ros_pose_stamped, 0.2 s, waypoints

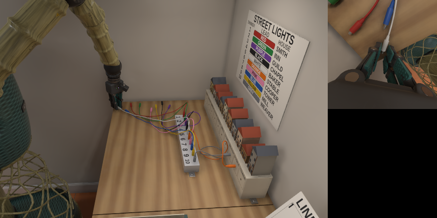R 587 173 19, -2 3 -100, -89 -46 0, 17. Base. Camera 483 -939 718, 27 79 -55, 95 -32 1
pose: {position: {x: 0.5873, y: 0.1731, z: 0.0189}, orientation: {x: -0.855, y: 0.518, z: 0.016, w: 0.010}}
gripper: {position: 0.0166}
base: {forward: 0.0000, left: 0.0000, turn_left: 0.000}

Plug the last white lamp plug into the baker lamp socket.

pose: {position: {x: 0.5926, y: 0.1634, z: 0.0187}, orientation: {x: -0.855, y: 0.518, z: 0.017, w: 0.011}}
